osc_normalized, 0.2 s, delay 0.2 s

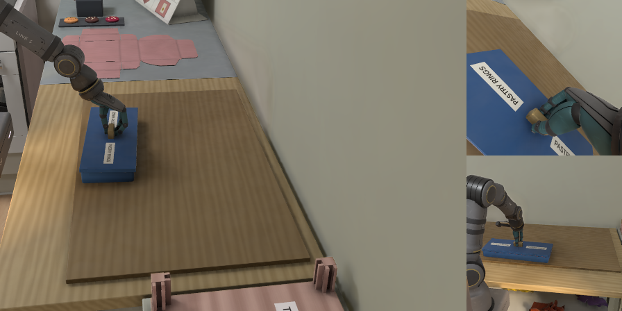R 471 -65 929, -10 2 -100, 99 -5 -10, 10, tips 12 26 106, 18 49 105, 3 49 105. Base. Camera 526 -1476 1661, 16 85 -50, 99 -17 3

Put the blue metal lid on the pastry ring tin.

[-0.002, -0.002, -0.009, -0.003, -0.034, 0.001, 1.00, 0.000, 0.000, 0.000, 0.000, 0.000, 0.000, 0.000, 0.000, 0.000, 0.000, 0.000, 0.000]
